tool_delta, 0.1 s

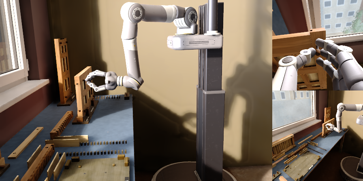R -290 271 1621, -98 -4 18, 7 -99 15, 11, tips 0 -17 176, 30 3 177, 0 17 178, -30 7 177. Base. Camera 529, -1 21 98, 100 4 0

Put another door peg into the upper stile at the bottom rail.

R500499506499501501489t500504499i500500500m500494498r500500500 B500500500
